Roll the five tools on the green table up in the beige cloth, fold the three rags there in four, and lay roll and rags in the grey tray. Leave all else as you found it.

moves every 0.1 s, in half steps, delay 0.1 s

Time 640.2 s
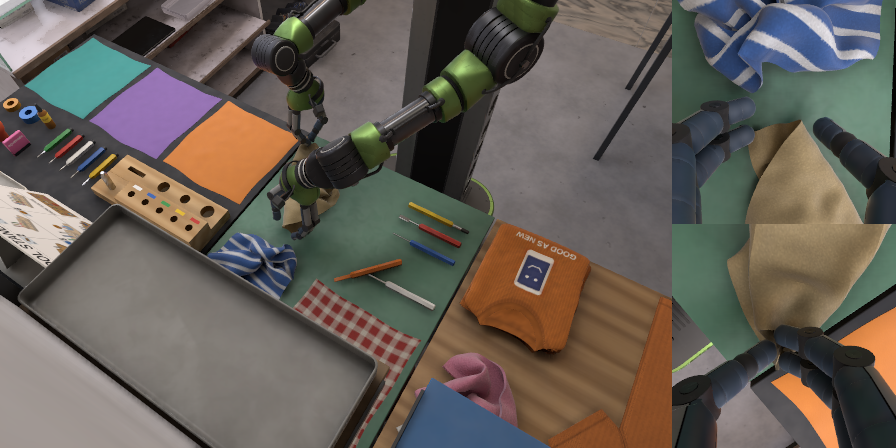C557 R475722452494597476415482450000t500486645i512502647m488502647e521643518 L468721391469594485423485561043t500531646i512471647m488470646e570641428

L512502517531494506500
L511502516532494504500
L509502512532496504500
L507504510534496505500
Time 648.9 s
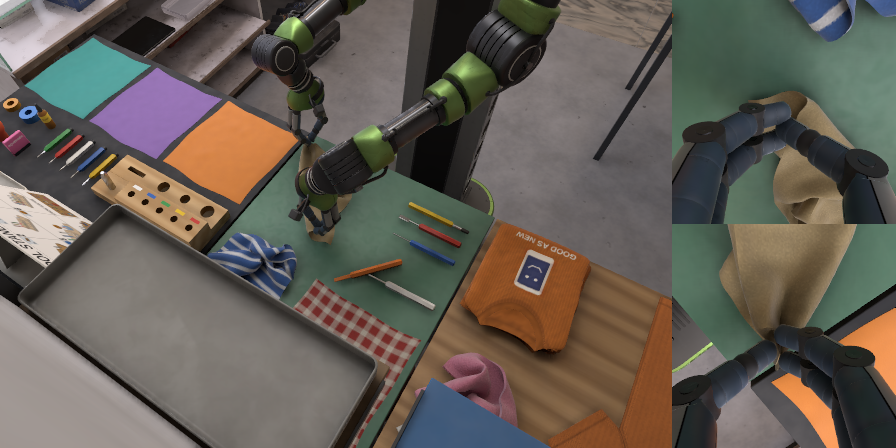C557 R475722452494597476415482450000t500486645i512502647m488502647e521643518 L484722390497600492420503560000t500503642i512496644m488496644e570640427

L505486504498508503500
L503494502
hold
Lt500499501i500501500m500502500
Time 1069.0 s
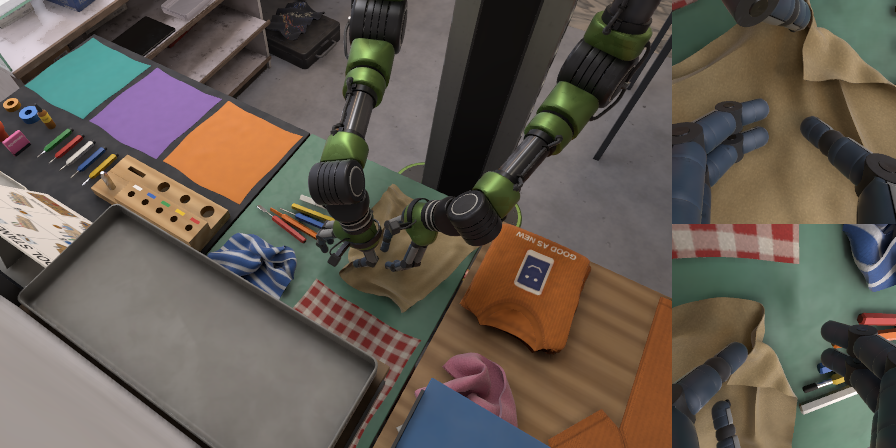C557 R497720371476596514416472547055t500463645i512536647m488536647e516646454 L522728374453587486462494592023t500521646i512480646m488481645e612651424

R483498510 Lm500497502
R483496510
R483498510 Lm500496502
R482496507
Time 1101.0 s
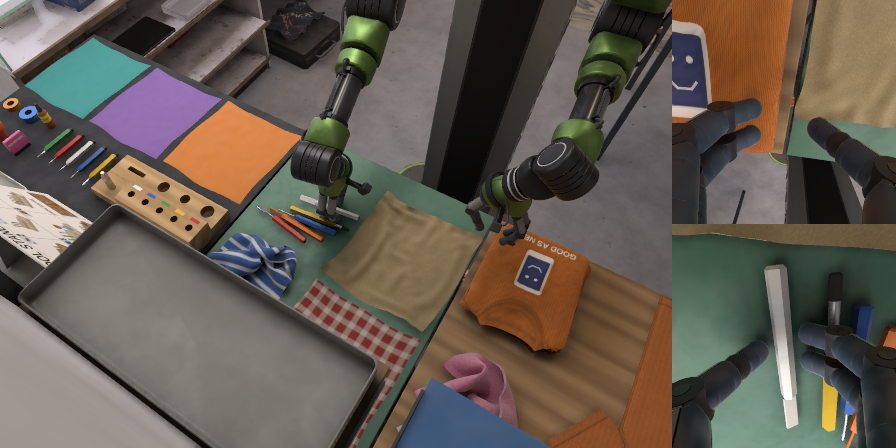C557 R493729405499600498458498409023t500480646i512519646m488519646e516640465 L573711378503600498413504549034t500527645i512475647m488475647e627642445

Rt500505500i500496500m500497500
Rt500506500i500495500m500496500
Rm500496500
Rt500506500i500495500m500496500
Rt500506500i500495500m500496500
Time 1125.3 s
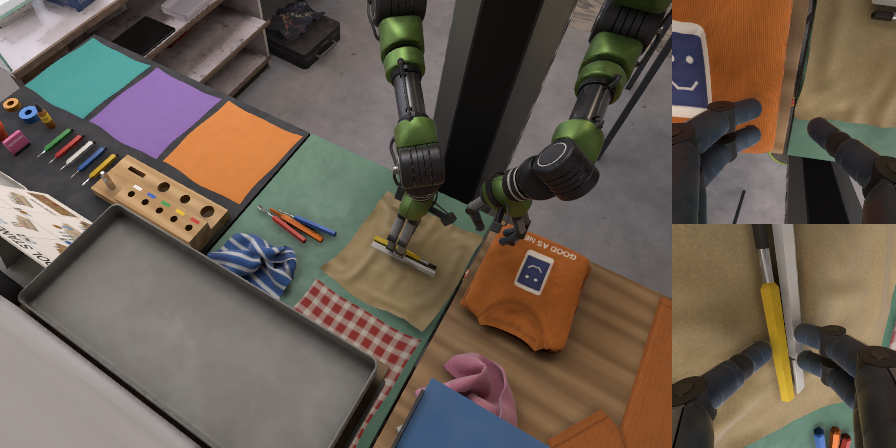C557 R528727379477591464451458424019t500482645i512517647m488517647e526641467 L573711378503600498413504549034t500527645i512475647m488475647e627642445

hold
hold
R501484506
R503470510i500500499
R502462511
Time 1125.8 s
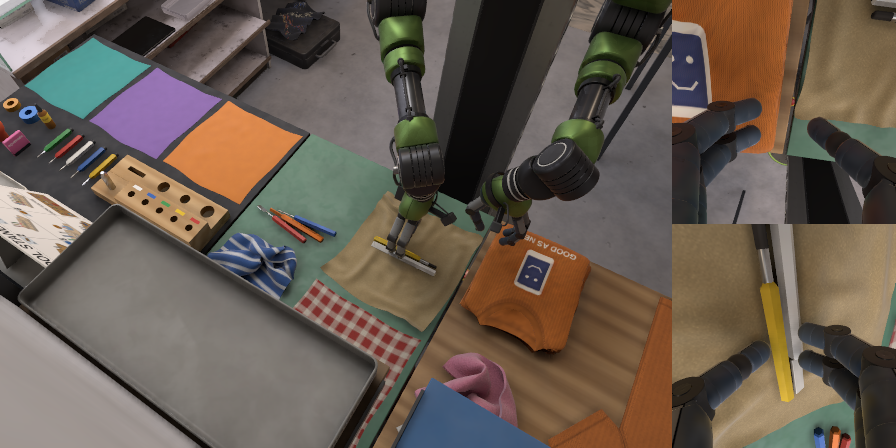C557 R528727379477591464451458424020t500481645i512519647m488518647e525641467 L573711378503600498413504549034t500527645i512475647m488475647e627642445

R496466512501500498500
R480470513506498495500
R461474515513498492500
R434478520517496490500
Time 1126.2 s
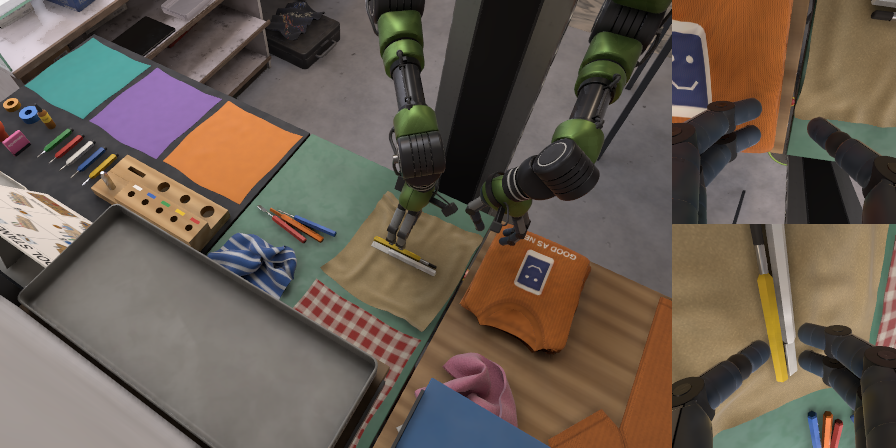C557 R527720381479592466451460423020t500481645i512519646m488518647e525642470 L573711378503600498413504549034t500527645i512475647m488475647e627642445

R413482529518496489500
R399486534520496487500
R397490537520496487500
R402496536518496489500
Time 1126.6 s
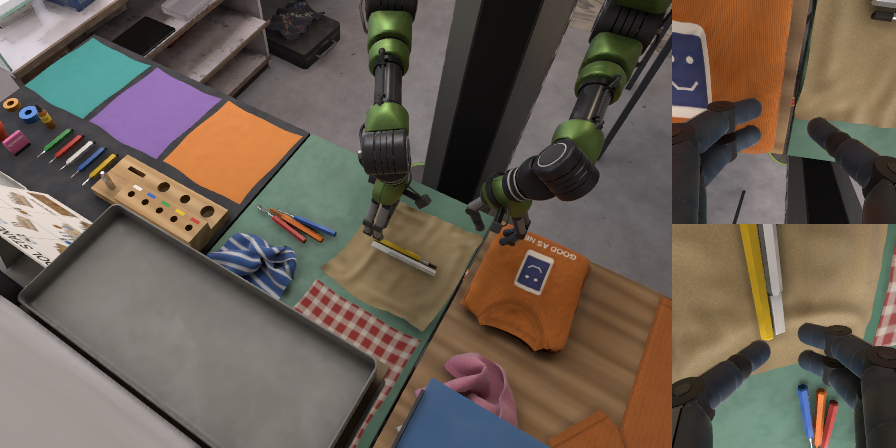C557 R512718386486596476450472418020t500481645i512519646m488518647e521641469 L573711378503600498413504549034t500527645i512475647m488475647e627642445

R407502537518494493500
R412510536518494493500
R413518535516496495500
R415526536516496492500
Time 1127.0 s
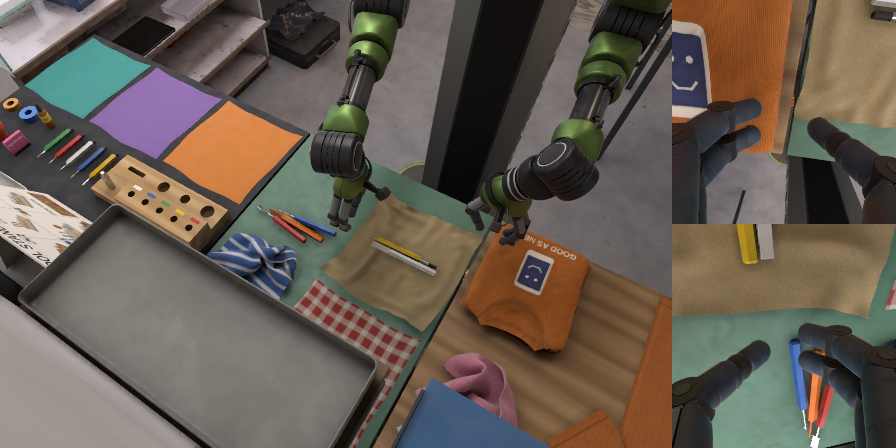C557 R496718392493599486452484414020t500481645i512519646m488518647e517640465 L573711378503600498413504549034t500527645i512475647m488475647e627642445

R419528537515496494500
R442520526
R471510515506498499500
hold
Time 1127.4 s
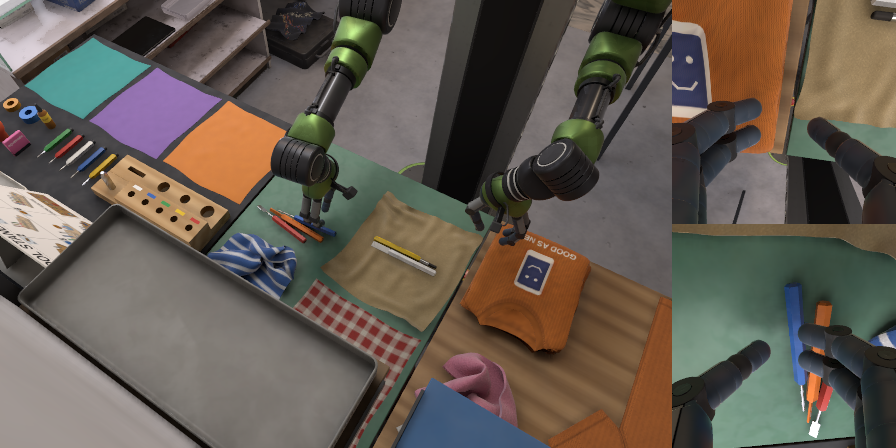C557 R484723398497600493453492412020t500481645i512519646m488518647e512639461 L573711378503600498413504549034t500527645i512475647m488475647e627642445

hold
hold
R501510498504500498500
R500520497508500496500
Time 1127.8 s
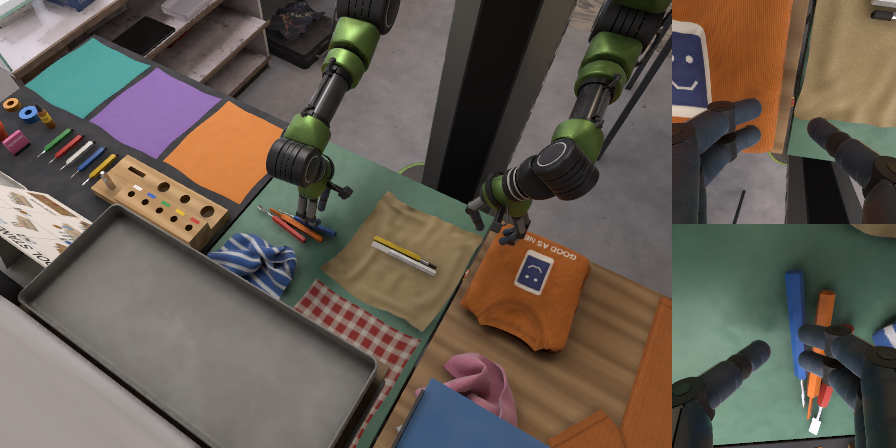C557 R483723398497600494454493412020t500481645i512519646m488518647e511638460 L573711378503600498413504549034t500527645i512475647m488475647e627642445

R498524499508500496500
R500518503
R502510507
R507504510
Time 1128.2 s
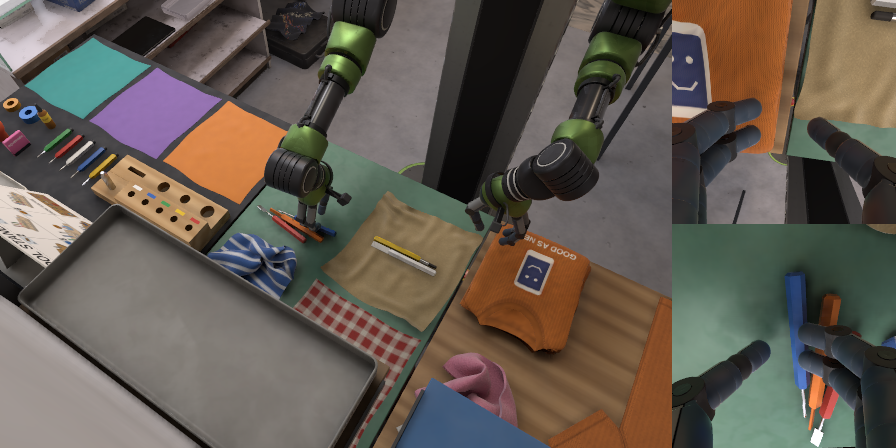C557 R483727398499600498454498411021t500481645i512519646m488518646e510637456 L573711378504600498413504549034t500527645i512475647m488475647e627642445

R509502514
R510500517
R508502516
R506500512
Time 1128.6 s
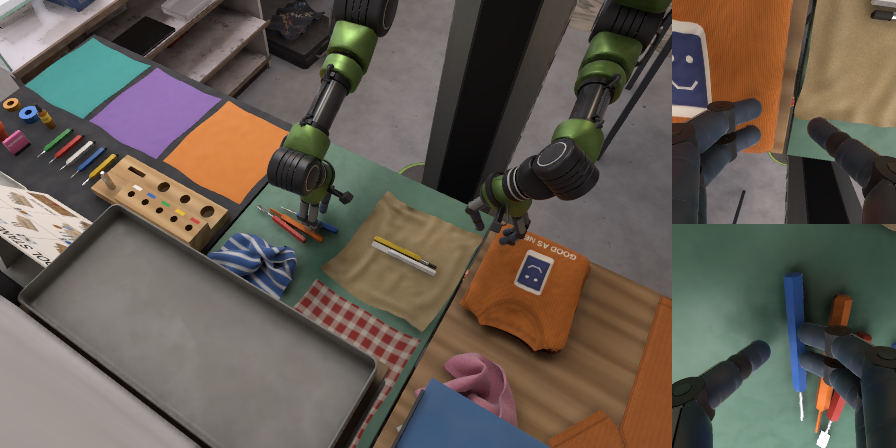C557 R484727400499600498454497411021t500481645i512519646m488519646e511638458 L573711378503600498413504549034t500527645i512475647m488475647e627642445

R502500507
R500498500i500499501
R496498495
R494496491
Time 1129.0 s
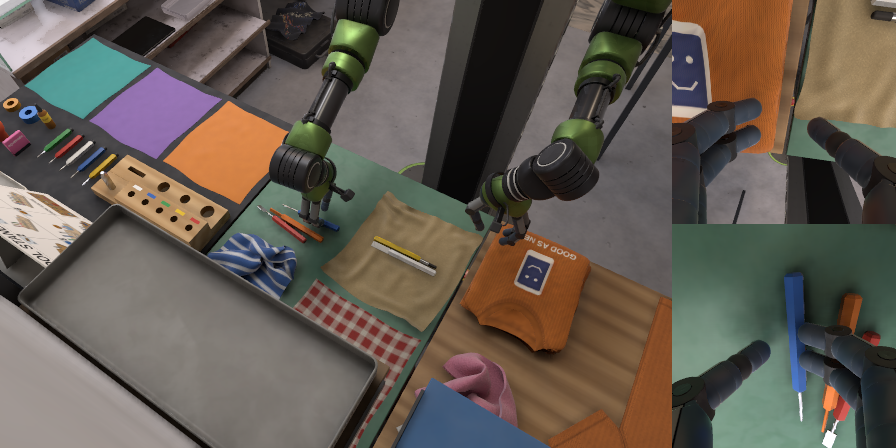C557 R484727401499600498454497411021t500481645i512519647m488518646e511638458 L573711378504600498413504549034t500527645i512475647m488475647e627642445

R494500491
R494504491
R498508493
R500508497
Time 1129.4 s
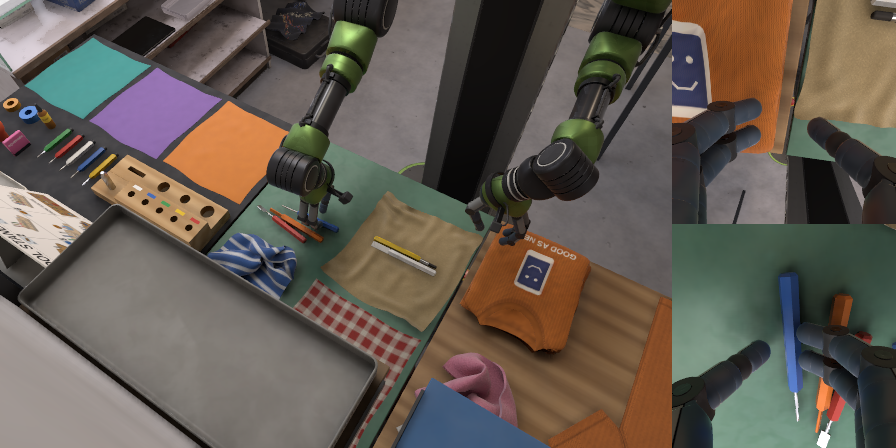C557 R483728399499600498454498411020t500481645i512518647m488518646e510637456 L573711378504600498413504549034t500527645i512475647m488475647e627642445

R502508501
R500506503
R500504503
hold
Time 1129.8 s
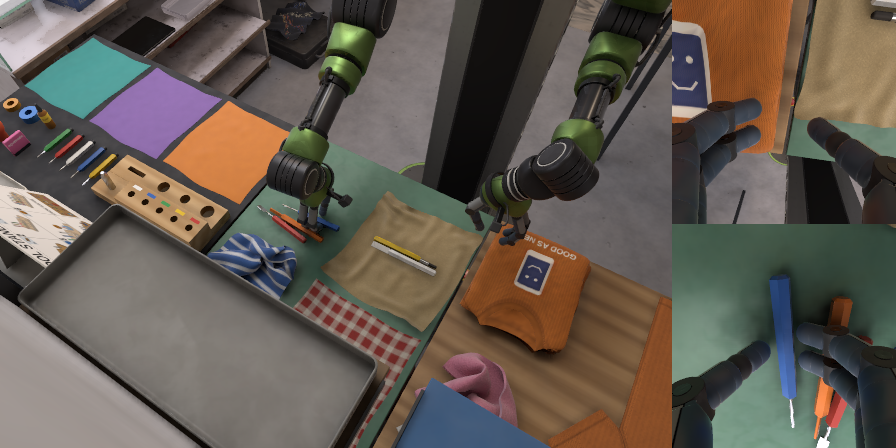C557 R483729399499600498454498411020t500481645i512518647m488518646e509637455 L573711378503600498413504549034t500527645i512475647m488475647e627642445

hold
hold
Rt500505500i500494499m500495500
hold
Ri500494500m500495500
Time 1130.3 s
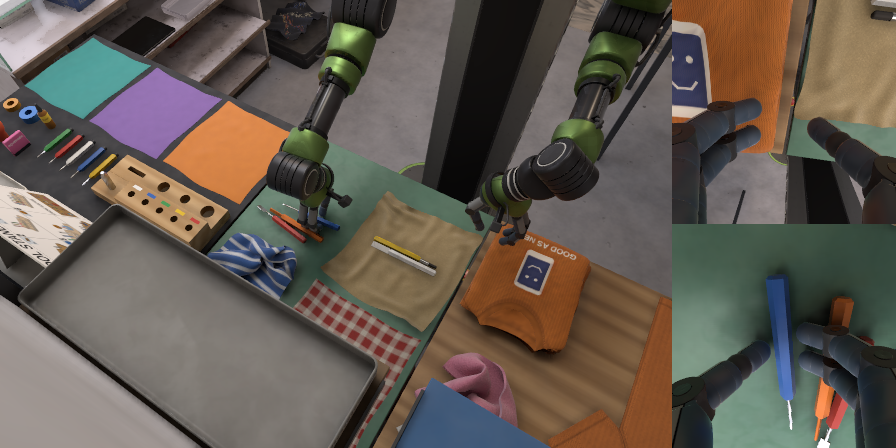C557 R483729399499600498454498411016t500483645i512516647m488516647e509637455 L573711378504600498413504549034t500527645i512475647m488475647e627642445

Rt500505500i500495500m500495500
R502500501t500499500i500501500m500495500
Rt500502499i500498499m500498499
Rt500507497i500494498m500495498
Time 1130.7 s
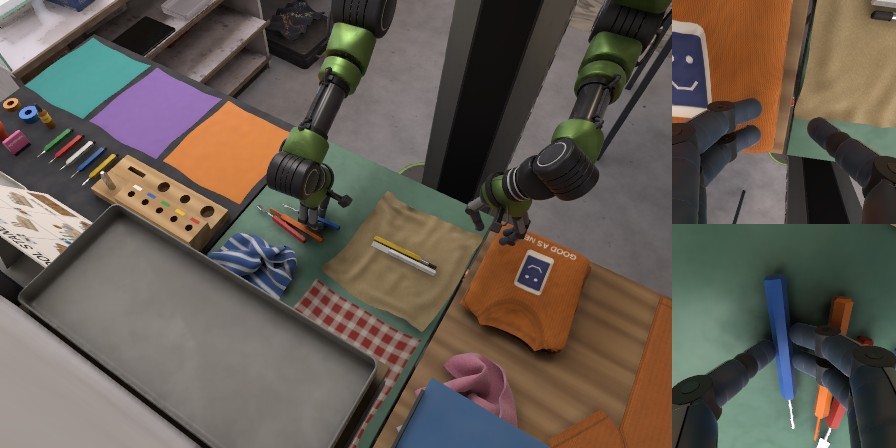C557 R483729399499600498454498411011t500485646i512513647m488513647e509637455 L573711378504600498413504549034t500527645i512475647m488475647e627642445

Rt500513494i500490496m500493496
Rt500513494i500490496m500491496
hold
Ri500490496
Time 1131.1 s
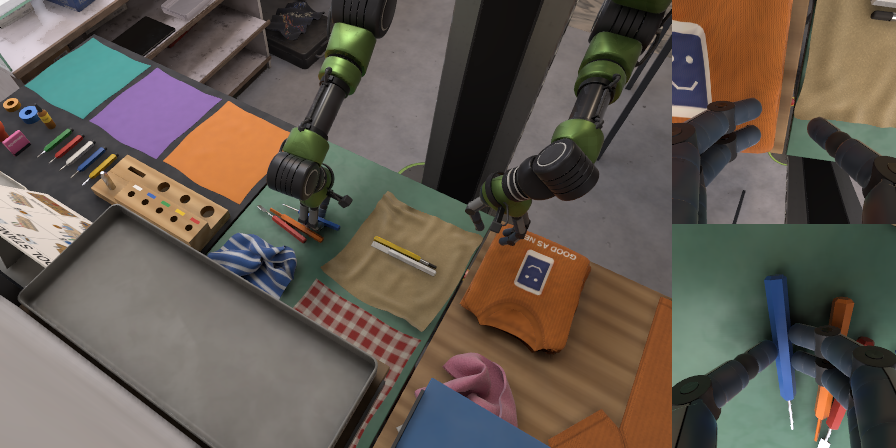C557 R483730399499600498454498411008t500487644i512512646m488512646e509637455 L573711378504600498413504549034t500527645i512475647m488475647e627642445

Rt500511496
hold
hold
R502484501496504502500
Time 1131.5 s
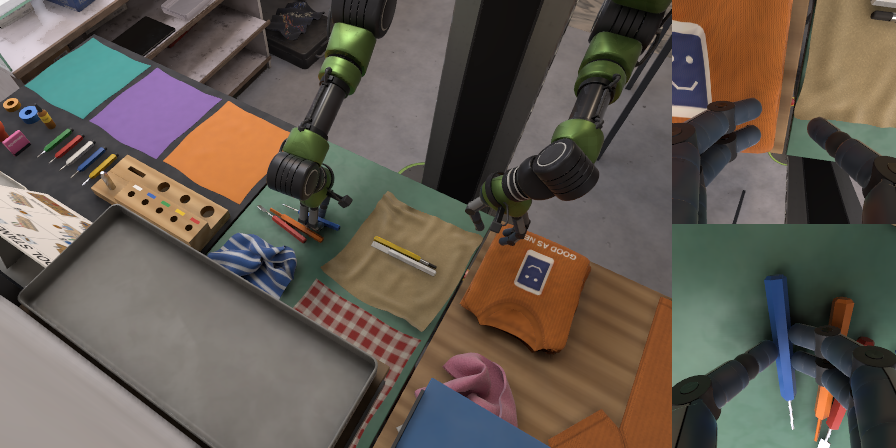C557 R483730399499600498454498411008t500487645i512512646m488512646e509637455 L573711378504600498413504549034t500527645i512475647m488475647e627642445

R503470500491506506500
R504462501487508508500
R509464502484506508500
R517470498485504506500
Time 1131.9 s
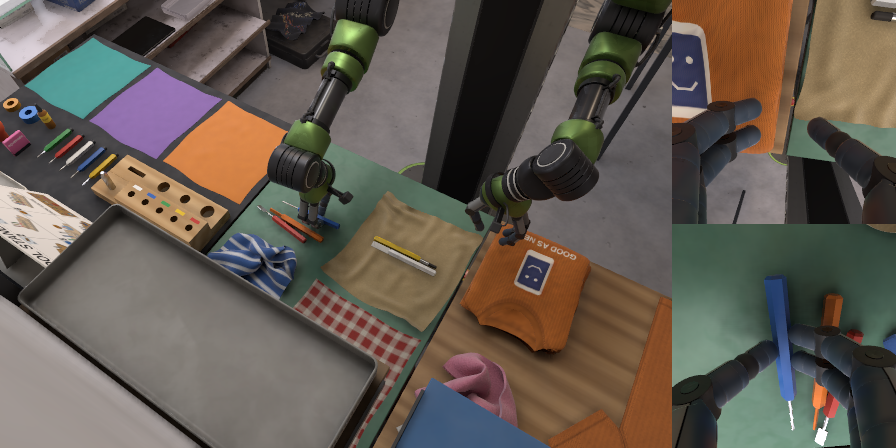C557 R484726398496600494451493413008t500487645i512512646m488512646e512639460 L573711378504600498413504549034t500527645i512475647m488475647e627642445

R529476492485502506500
R550480483487502508500
R568484476487502508500
R585486471487502508500
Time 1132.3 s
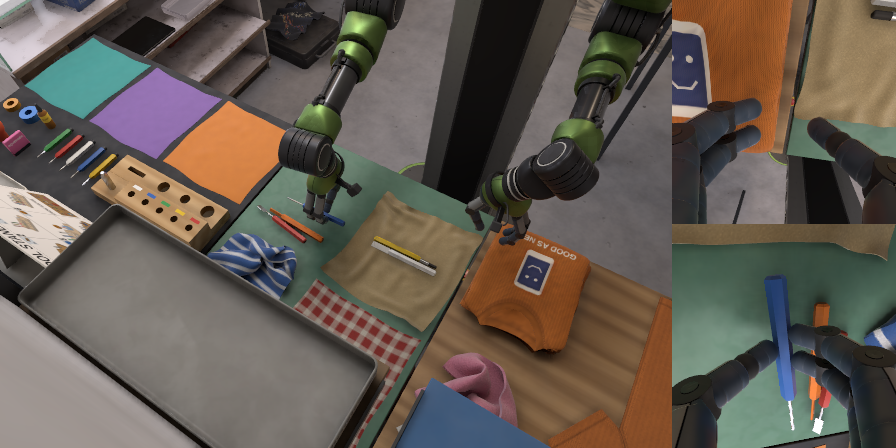C557 R489721396491598484450482415008t500487645i512512646m488512646e517641468 L573711378504600498413504549034t500527645i512475647m488475647e627642445

R591488469485502506500
R596490470485502506500
R593494470485500506500
R590498470488500506500
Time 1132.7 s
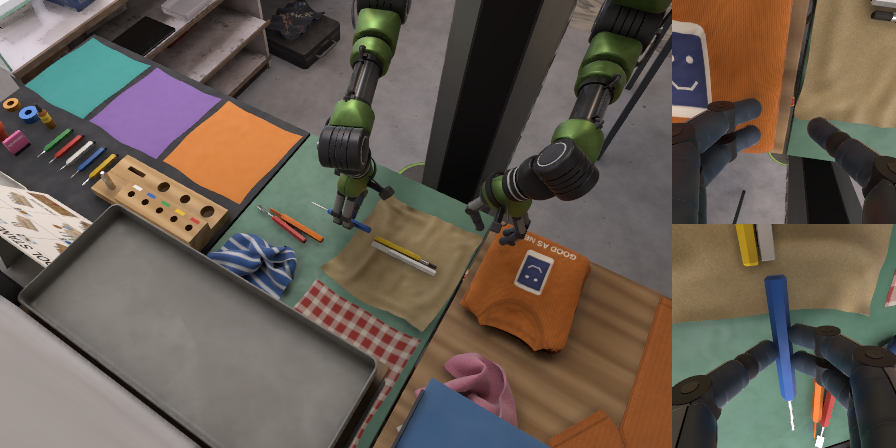C557 R505719390486596477450473418008t500487645i512512646m488512646e521642472 L573711378504600498413504549034t500527645i512475647m488475647e627642445

R590502470489500504500
R591504469491502506500
R593508470491500506500
R590510470491500506500
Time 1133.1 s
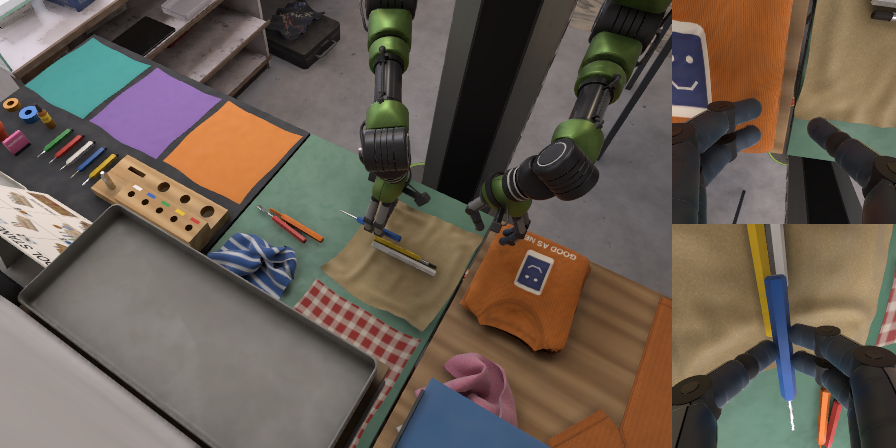C557 R521719385482594471451466420008t500487645i512512646m488512646e524642471 L573711378504600498413504549034t500527645i512475647m488475647e627642445

R585512474491500506500
R569512479489500504500
R552512484491500506500
R530514493493500502500
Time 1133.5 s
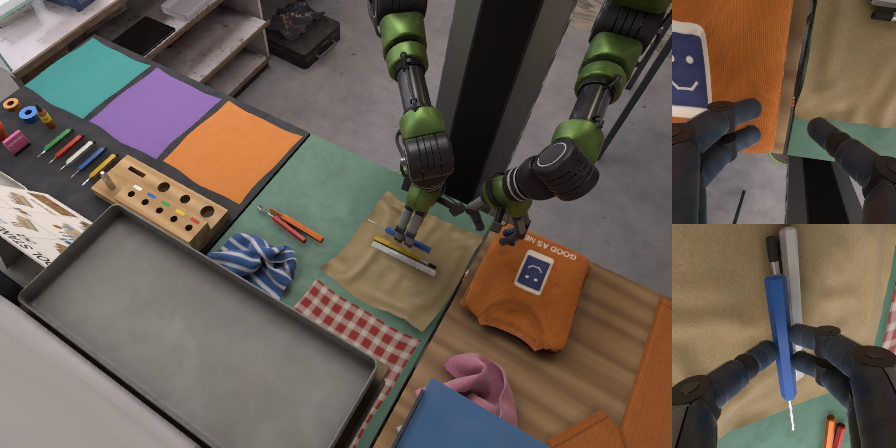C557 R533721380479592467452460422008t500487645i512512646m488512646e526641468 L573711378504600498413504549034t500527645i512475647m488475647e627642445

R516514495
R507516498
R504516498
R502518497
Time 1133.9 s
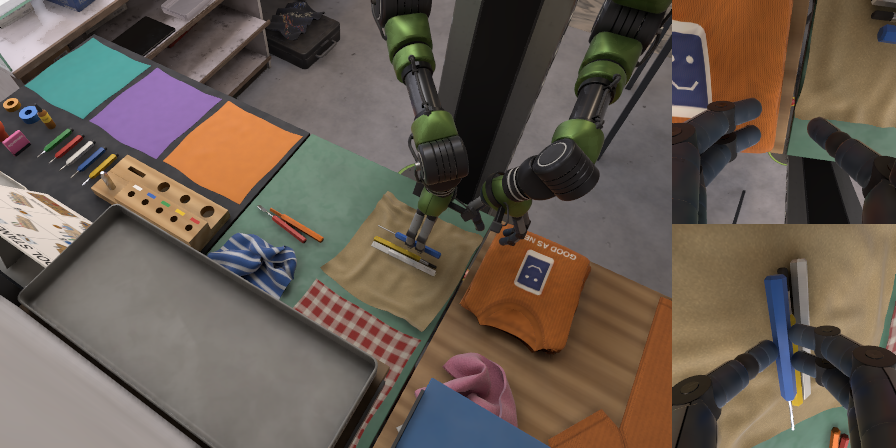C557 R537724379477591464452458423008t500487645i512512646m488512646e527641466 L573711378503600498413504549034t500527645i512475647m488475647e627642445

R501518498
R500514500
hold
hold
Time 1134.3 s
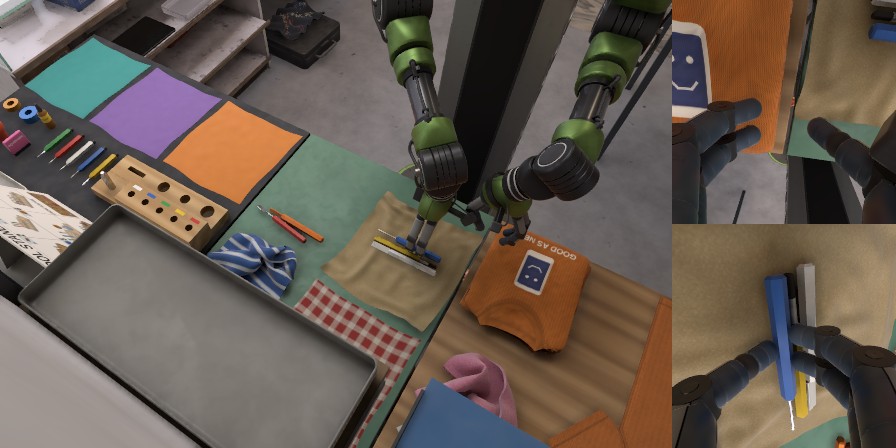C557 R538727378478591464452458423008t500487645i512512646m488512646e528641465 L573711378503600498413504549034t500527645i512475647m488475647e627642445

hold
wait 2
Rt500505498i500494498m500495498
Rt500499500i500499500m500499500
Rt500498500i500502500m500502500
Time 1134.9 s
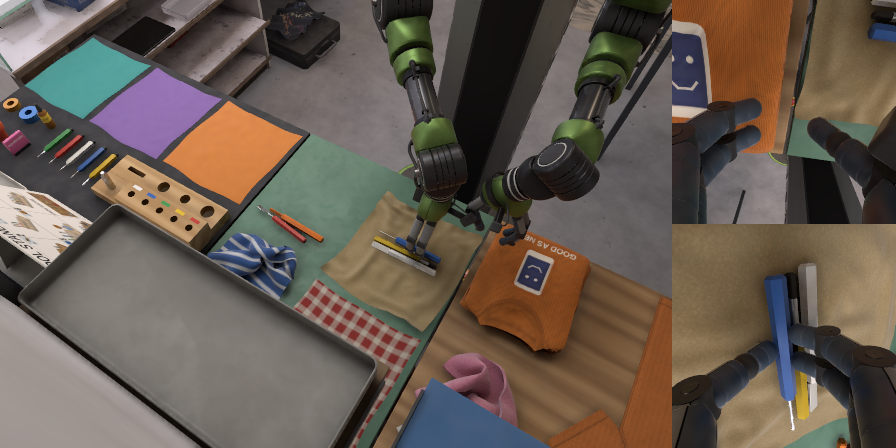C557 R538727378478591464452458423010t500486645i512512647m488512646e528641465 L573711378503600498413504549034t500527645i512475647m488475647e627642445

Rt500498500i500503500m500503500
Rt500497500i500504500m500504500
Ri500504500m500504500
Ri500504500
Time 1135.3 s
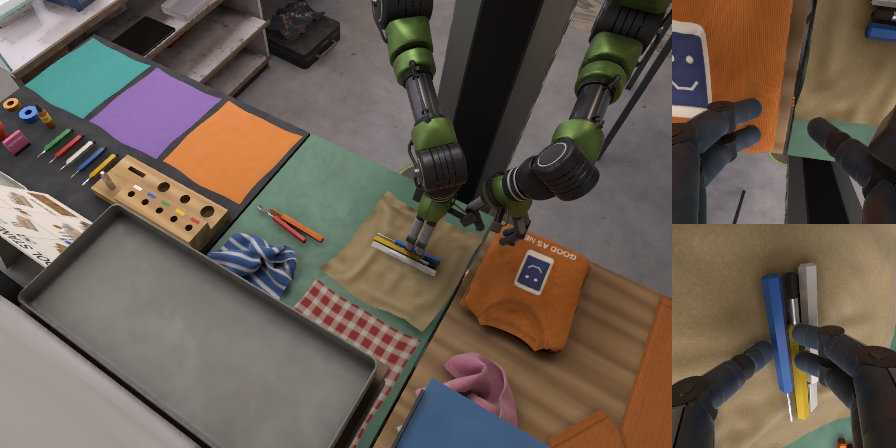C557 R538727378478591464452458423015t500483645i512515647m488515646e528641465 L573711378503600498413504549034t500527645i512475647m488475647e627642445

Rt500498500m500502500
hold
Rm500501500
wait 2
R502484504
R501470508
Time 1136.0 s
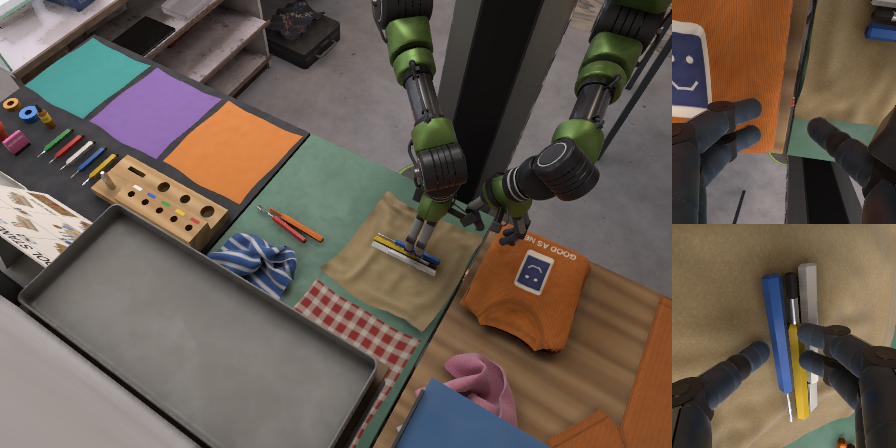C557 R538727378478591464452458423021t500481645i512519647m488518646e528641465 L573711378503600498413504549034t500527645i512475647m488475647e627642445

R500462510
R497464510
R484470508505500496500
R467478510509500494500
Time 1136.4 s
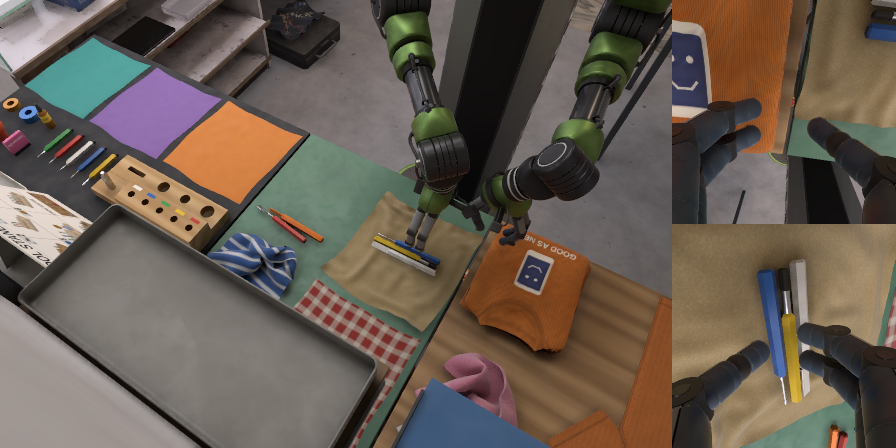C557 R537721380478591464452458423021t500481645i512519647m488518646e527641468 L573711378503600498413504549034t500527645i512475647m488475647e627642445

R444482515513498492500
R423484519514498491500
R405486523514498491500
R394488527514498491500
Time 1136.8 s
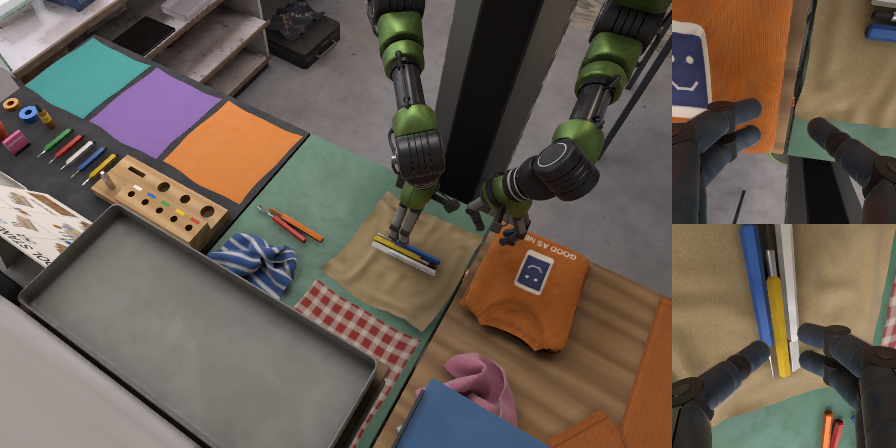C557 R525718382484595472451467419021t500481645i512519647m488518646e524641468 L573711378503600498413504549034t500527645i512475647m488475647e627642445

R391492528516498492500
R394494527516498492500
R401498525515500494500
R408500526512504494500
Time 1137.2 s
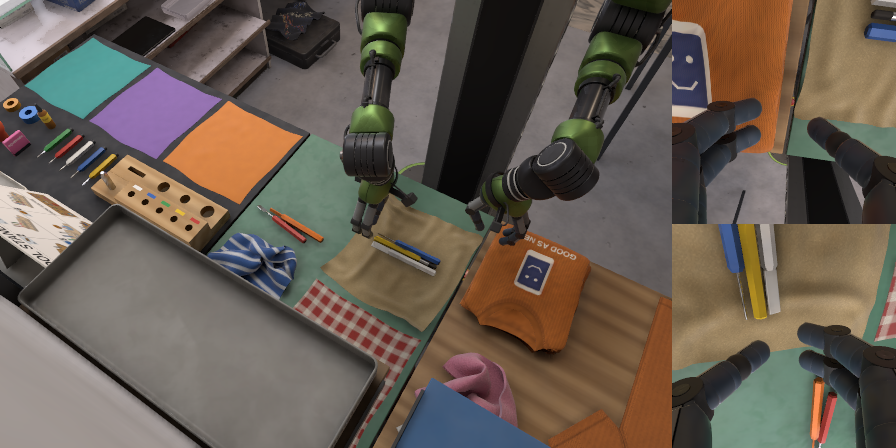C557 R507717387490597480451478416021t500481645i512519647m488518646e520641466 L573711378503600498413504549034t500527645i512475647m488475647e627642445

R411504525512506494500
R412510526512508494500
R412514526512506494500
R412518526511506496500
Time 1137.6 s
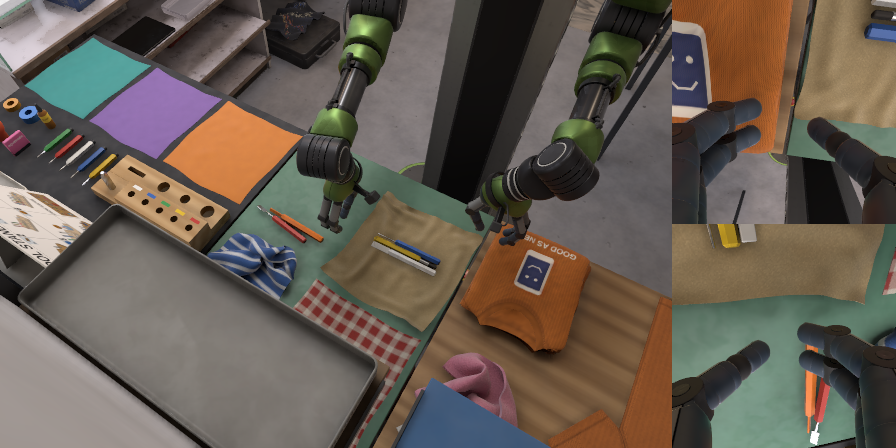C557 R491719392493599487447486417021t500481645i512519647m488518646e515640462 L573711378503600498413504549034t500527645i512475647m488475647e627642445

R414522528511506496500
R417522527511506496500
R443516519
hold
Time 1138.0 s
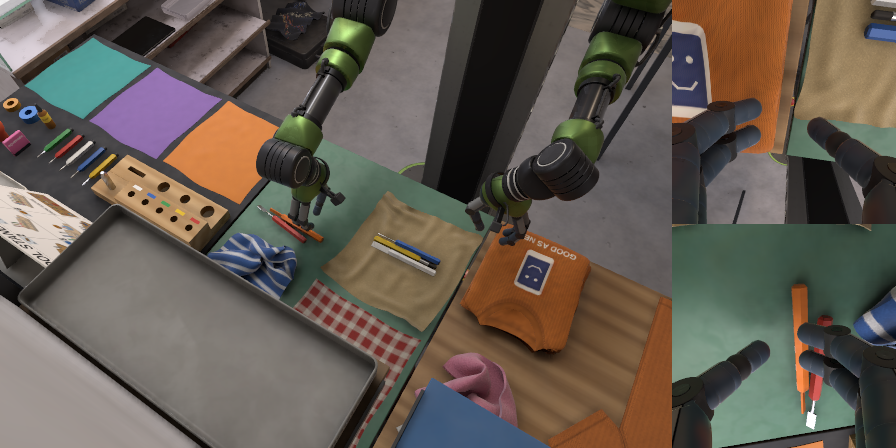C557 R477723396496600494444492418021t500481645i512519647m488518646e508637457 L573711378504600498413504549034t500527645i512475647m488475647e627642445

R494502505502502501500
hold
hold
R501510498505500496500
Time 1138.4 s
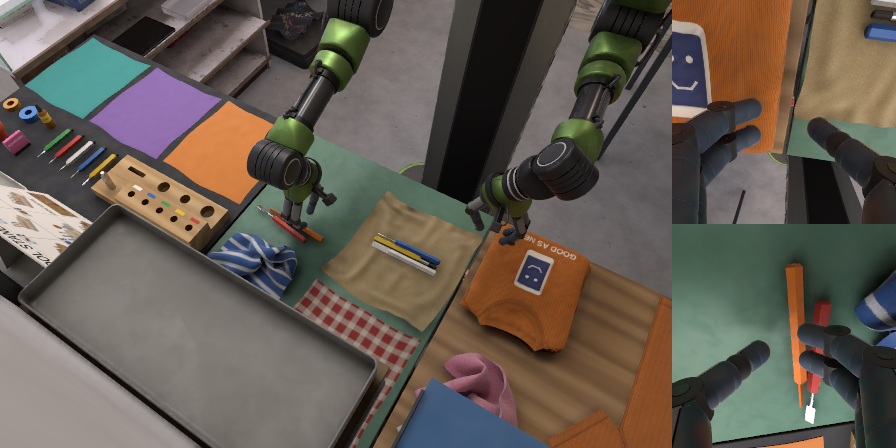C557 R476723396496600494443493418021t500481645i512519647m488518646e508637457 L573711378503600498413504549034t500527645i512475647m488475647e627642445

R500520497508500493500
R500522497
R502518501
R505510506
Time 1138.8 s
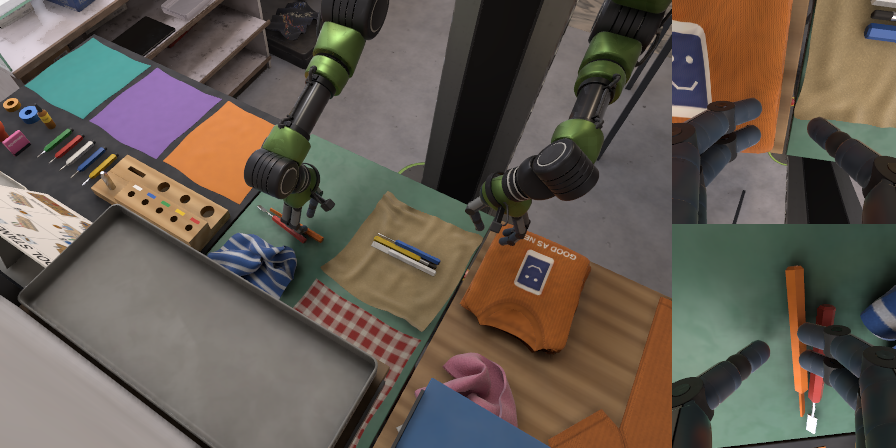C557 R476726396499600498443497418021t500481645i512519647m488518646e505635452 L573711378504600498413504549034t500527645i512475647m488475647e627642445

R507504510
R511502516
R513502520
R511502518
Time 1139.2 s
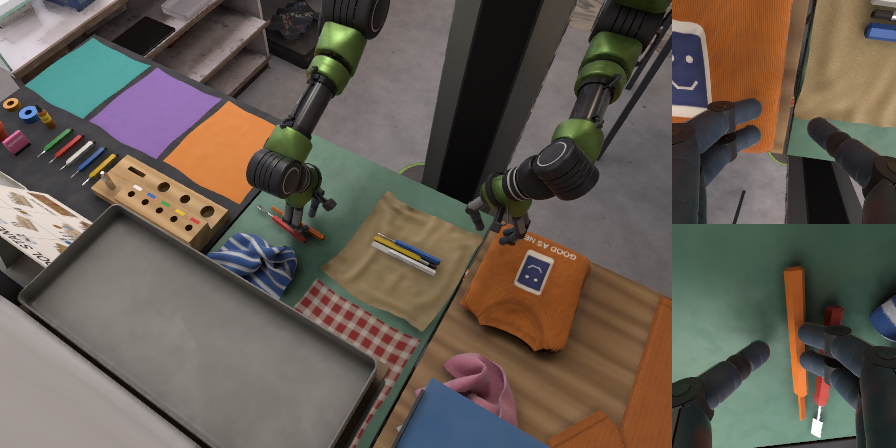C557 R477727398499600497443497418021t500481645i512519647m488519646e506636454 L573711378503600498413504549034t500527645i512475647m488475647e627642445

R509502514i500499500
R505500506
R502498501
R498498496
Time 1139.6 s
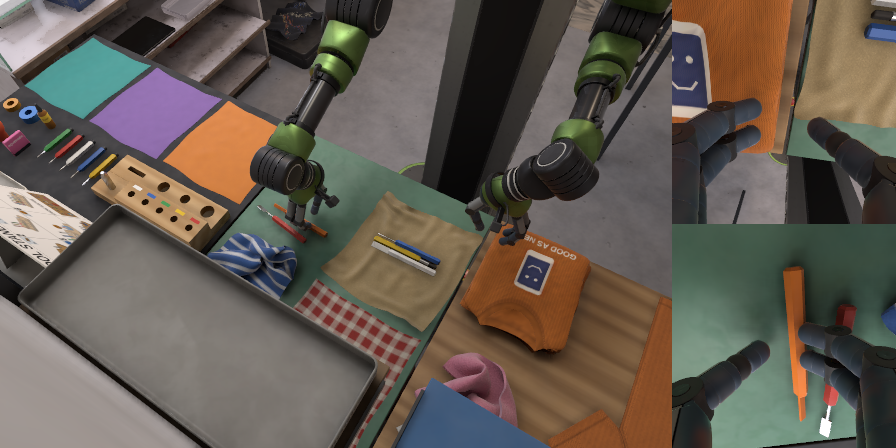C557 R478727399499600497443497418021t500481645i512519647m488519646e507636455 L573711378504600498413504549034t500527645i512475647m488475647e627642445

R495498494i500499500
R493500492
R493504492
R496508495
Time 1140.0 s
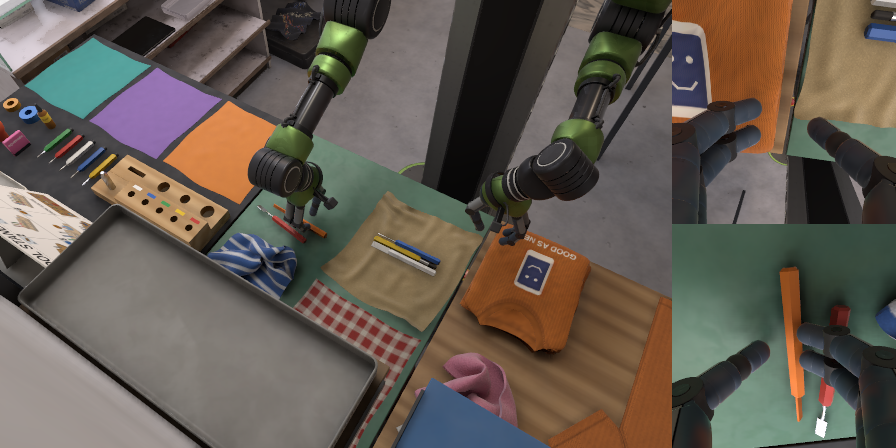C557 R477727397499600498443498418021t500481645i512518647m488519646e506635453 L573711378504600498413504549034t500527645i512475647m488475647e627642445

R498508499
R502508501
R502506501
hold
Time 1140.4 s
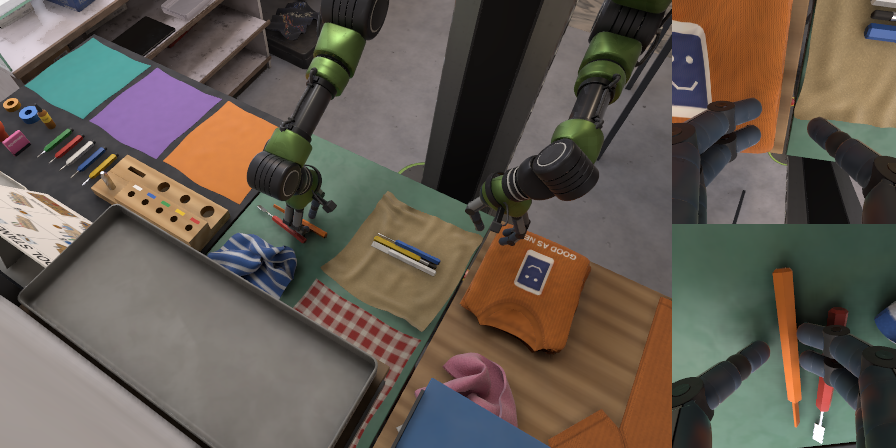C557 R477729397499600498443497418021t500481645i512518647m488519646e505635452 L573711378504600498413504549034t500527645i512475647m488475647e627642445

hold
hold
Rt500503500i500496500m500496500
Rt500504500i500495500m500495500
Ri500495500
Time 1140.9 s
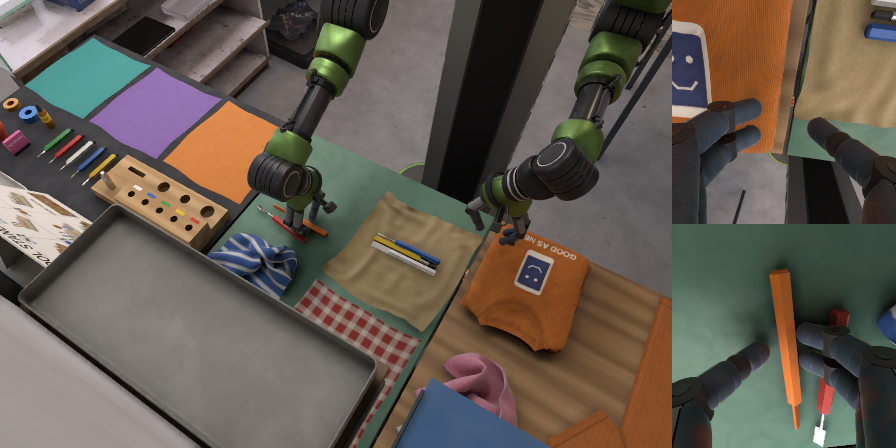C557 R477729397499600498443497418018t500482645i512517647m488517646e505634452 L573711378504600498413504549034t500527645i512475647m488475647e627642445

Rt500504501i500495500m500495500
Rt500504500i500495500m500495500
Rt500499500i500495500m500495500
Rt500503499i500497499m500498499
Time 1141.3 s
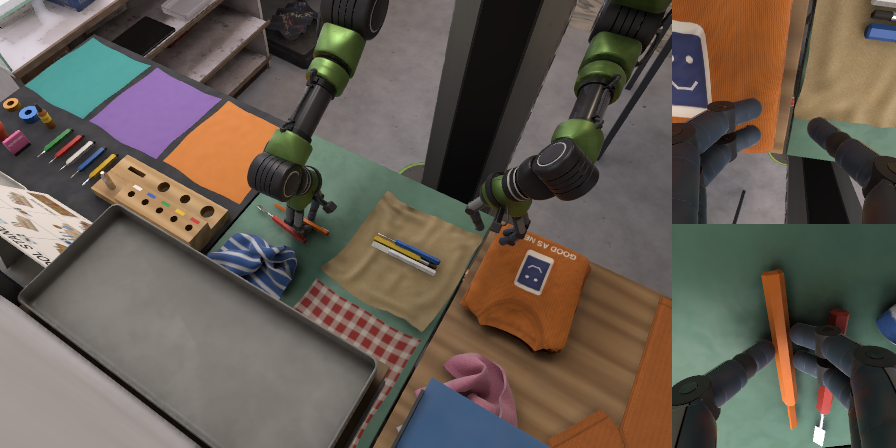C557 R477729397499600498443497418011t500484646i512512647m488512647e505634452 L573711378504600498413504549034t500527645i512475647m488475647e627642445

Rt500508496i500494497m500495497
Rt500514494i500492496m500493496
Rt500514494i500491496m500492496
Rt500512495m500491497
Rt500511496i500490496
